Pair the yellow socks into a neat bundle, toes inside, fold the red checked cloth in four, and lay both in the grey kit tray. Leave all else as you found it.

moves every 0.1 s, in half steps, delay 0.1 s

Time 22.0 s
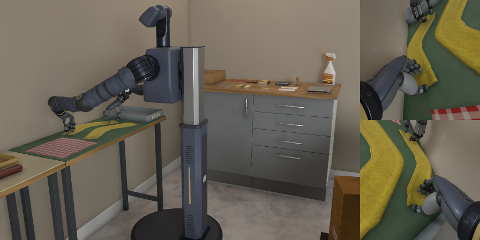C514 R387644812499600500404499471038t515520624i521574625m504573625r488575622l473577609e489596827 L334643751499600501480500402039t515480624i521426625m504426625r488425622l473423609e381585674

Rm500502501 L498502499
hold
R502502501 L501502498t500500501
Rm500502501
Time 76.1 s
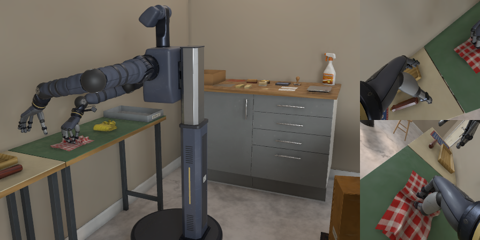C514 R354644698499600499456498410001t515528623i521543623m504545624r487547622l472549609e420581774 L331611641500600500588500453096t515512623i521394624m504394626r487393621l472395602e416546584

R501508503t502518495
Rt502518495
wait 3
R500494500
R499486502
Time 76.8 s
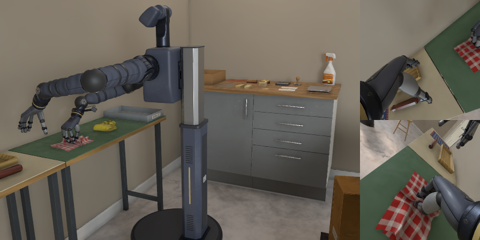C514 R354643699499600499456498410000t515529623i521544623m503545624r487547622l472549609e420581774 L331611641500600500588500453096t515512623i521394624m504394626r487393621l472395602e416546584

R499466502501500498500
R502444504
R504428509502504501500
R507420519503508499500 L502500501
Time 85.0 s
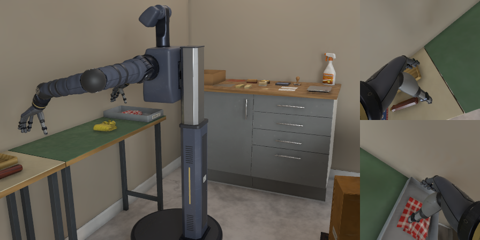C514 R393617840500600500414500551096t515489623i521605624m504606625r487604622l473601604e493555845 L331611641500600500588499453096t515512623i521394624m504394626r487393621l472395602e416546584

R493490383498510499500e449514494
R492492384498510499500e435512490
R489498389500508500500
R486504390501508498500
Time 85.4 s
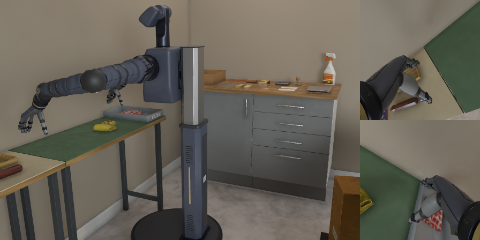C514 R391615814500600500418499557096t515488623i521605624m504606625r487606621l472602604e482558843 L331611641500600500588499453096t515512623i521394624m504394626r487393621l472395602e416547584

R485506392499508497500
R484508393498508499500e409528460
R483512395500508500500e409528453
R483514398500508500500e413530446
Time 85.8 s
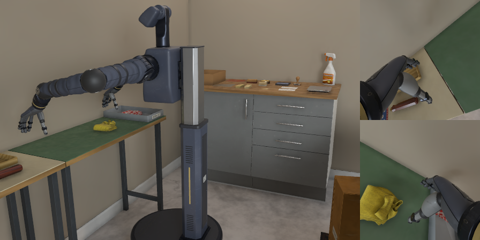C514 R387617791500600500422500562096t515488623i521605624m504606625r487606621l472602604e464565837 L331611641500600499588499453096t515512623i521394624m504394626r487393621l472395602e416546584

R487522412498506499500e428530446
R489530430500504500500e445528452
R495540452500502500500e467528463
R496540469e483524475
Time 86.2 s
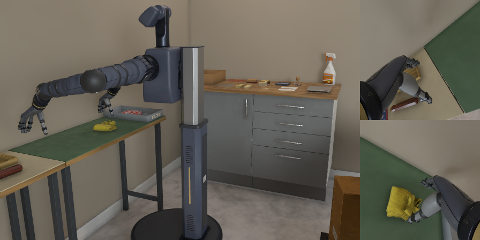C514 R384622773500600501424500565096t515488623i521605624m504606625r487606621l472602604e448571826 L331611641500600500588499453096t515512623i521394624m504394626r487393621l472395602e416547584

R499530483
R501520491500500500500
R499508497
hold
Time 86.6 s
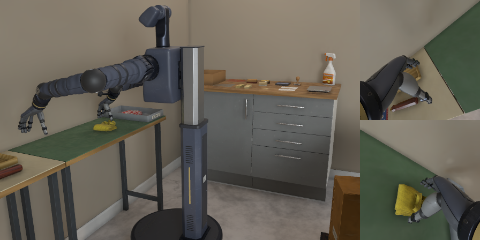C514 R384628769500600500424500566096t515488623i521605624m504606625r487606621l472602603e445575822 L331611641500600500588499453096t515512623i521394624m504394626r487393621l472395602e416547584

hold
hold
R500500500l500502499
hold
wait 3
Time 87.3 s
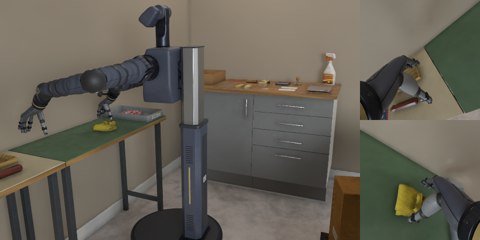C514 R384628769500600500424500566096t515488623i521605624m504606625r487606621l472604602e445575822 L331611641500600500588499453096t515512623i521394624m504394626r487393621l472395602e416547584

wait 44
R500520500
R500546500501500503500
R502560501502500504500
R502560501502500504500
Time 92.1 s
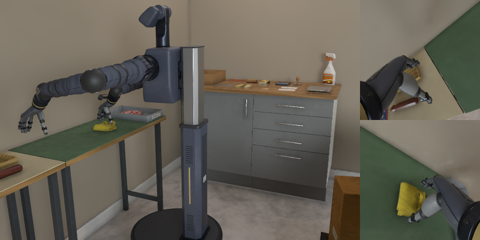C514 R384635769499600501425499566096t515488623i521605624m504606625r487606621l472604602e446578821 L331611641500600500588499453096t515512623i521394624m504394626r487393621l472395602e416547584

R500550500502500504500
R501538498
R501526498
R500518500
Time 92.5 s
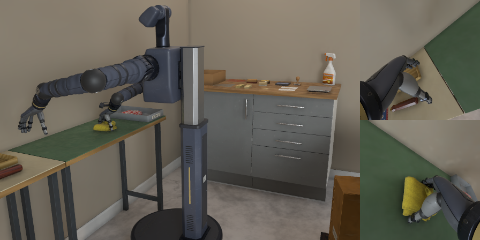C514 R383644769497600502425496566096t514487622i521605624m504606625r487606621l472604602e447583819 L331611641500600500588499453096t515512623i521394624m504394626r487393621l472395602e416547584

Rm501500501
R504512500
R504508500t502502501
hold
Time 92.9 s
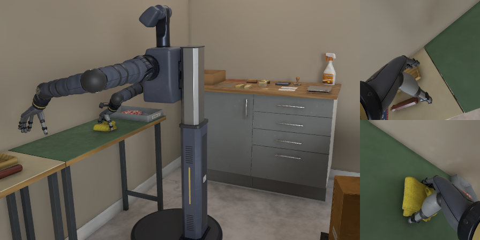C514 R383644769497600502425497566096t514487622i521605624m504607625r487606621l472604602e447584819 L331611641500600500588500453096t515512623i521394624m504394626r487393621l472395602e416546584

R502506501
Rt502505502i500497501m500498500r500498500l500499501
Rt501510502i500491501m500495500r500494500l500497502
hold
R502506501i500494500m500494500r500494500l500497501
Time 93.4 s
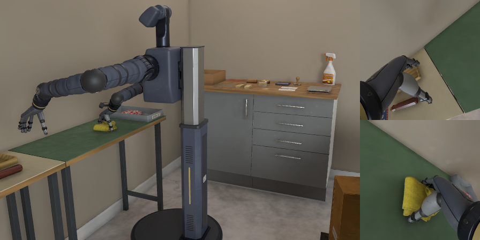C514 R383644769497600502424497565096t514489623i521600625m504604625r487602621l472602604e447584819 L331611641500600500588500453096t515512623i521394624m504394626r487393621l472395602e416547584

Rt501509501i500493500m500494500r500494500l500497502
R501506503t501509501i500493500m500494500r500494500l500495502
Rt501510501i500493500m500494500r500494500l500495502
R500506504t501509501i500493500m500494500r500494500l500499501
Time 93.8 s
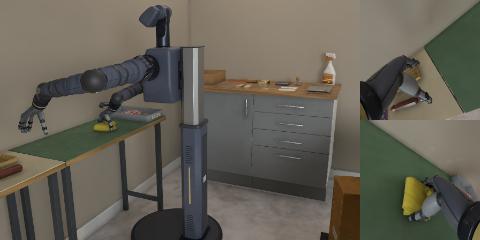C514 R384644769498600501424497565087t515493623i521592625m504598625r487595621l472596606e447584819 L331611641500600500588500453096t515512623i521394624m504394626r487393621l472395602e416547584

R500506504502502501500t500508501i500493501m500494501r500494500l500495502
R500504504t500508501i500493501m500495501r500494500l500489502
Rt500508501i500494500m500495500r500494500l500495502
R501506503t500508501m500495500r500495500l500496500
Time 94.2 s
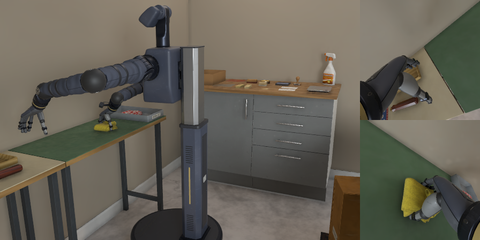C514 R384644769498600501425497566075t515496624i521583626m504591625r487586621l472586610e448584819 L331611641500600500588499453096t515512623i521394624m504394626r487393621l472395602e416547584

Ri500495500m500495500r500495500l500496500
Ri500495500m500495500r500495500l500496500
Rt500508501i500495500m500495500r500495500l500497500
R501508503t500503501i500495500m500495500r500495500l500497500
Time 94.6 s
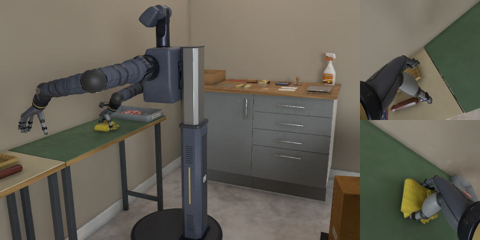C514 R384644769498600501425498566069t515497624i521577625m504585625r487580621l472583610e448584819 L331611641500600500588500453096t515512623i521394624m504394626r487393621l472395602e416547584

Ri500495500m500495500r500495500
R501506503i500495500m500495500r500495500l500497500
Rt500501500i500495500m500495500r500495500l500497500
Ri500495500m500495500r500495500l500497500
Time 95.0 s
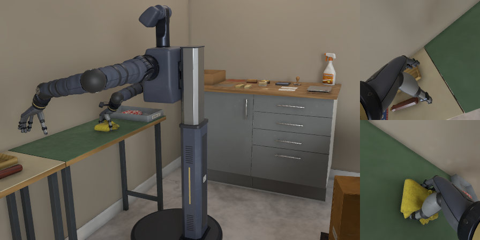C514 R383644769498600501425497566064t515496624i521573626m504579625r488574621l472579610e448584819 L331611641500600500588500453096t515512623i521394624m504394626r487393621l472395602e416547584

Ri500494500m500495500r500495500l500497500
Ri500494500m500495500r500495500l500497500
R503508499i500493500m500495500r500495500l500497500
Ri500492500m500495500r500495500l500497500
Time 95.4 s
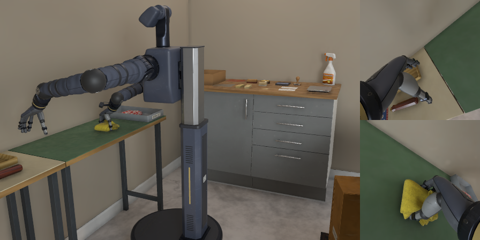C514 R383644769497600502425496566061t515495624i521570626m504573625r488568621l472575610e448584819 L331611641500600500588500453096t515512623i521394624m504394626r487393621l472395602e416547584

Ri500491499m500495500r500495500l500496500
Ri500490499m500495500r500495500l500496500
R506508499i500490499m499495500r500495500l500496500
Ri500492499m499495500r500495500l500495500
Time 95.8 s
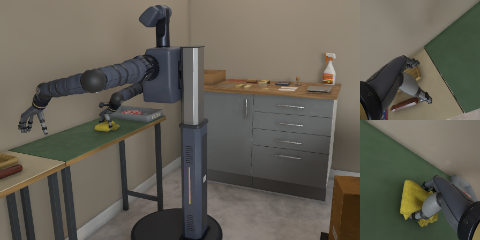C514 R383644769497600502425496566053t514497624i521563626m504567625r487562622l472571610e447584819 L331611641500600500588500453096t515512623i521394624m504394626r487393621l472395602e416547584

Ri500491499m500495500r500495500l500494500
Ri500491499m500495500r500495500l500494500
Ri500492500m500495500r500495500l501494500
R503506499i500491499m500495500r500495500l501494500
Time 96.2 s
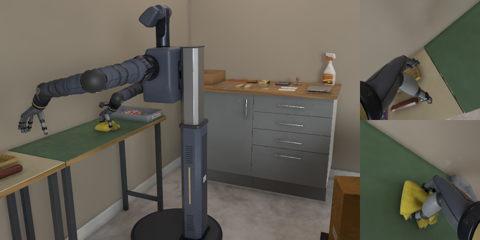C514 R383643769496600502425496566047t515497624i521557627m504561626r487556622l472564610e448584819 L331611641500600500588500453096t515512623i521394624m504394626r487393621l472395602e416547584

Ri500490498m500494500r500494500l500494499
Rm500494500r500494500l500494499
R503506499m500494500r500495500l500494500
Rm500494500
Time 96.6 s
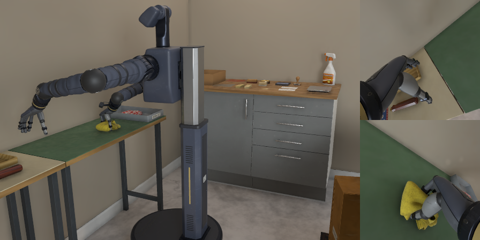C514 R383644769497600502425496566038t514497624i521548625m504554625r487549622l472556609e448584819 L331611641500600500588499453096t515512623i521394624m504394626r487393621l472395602e416547584

Rm500495500l500495500
Rt501504501i499500500m500500499l500495500
Rt501512501i499496499m500499499
R503508499t501520501i499492497m501497498
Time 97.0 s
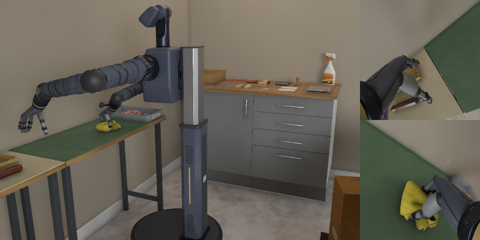C514 R383644769497600502425497566035t514498624i521548625m504549625r487547622l472550610e447584819 L331611641500600500588499453096t515512623i521394624m504394626r487393621l472395602e416547584

R502506501t501523500i499490496
Rt502523500i499493497m500496499
Rt502528496i499494497m500494499
Rt502526496
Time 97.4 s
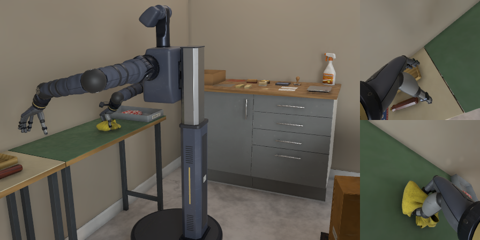C514 R384643769498600501425498566019t514509625i520541622m504545623r487547622l472549610e448584819 L331611641500600500588500453096t515512623i521394624m504394626r487393621l472395602e416547584

Rt502523496
R500506504
Rt502519497
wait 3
R499494502
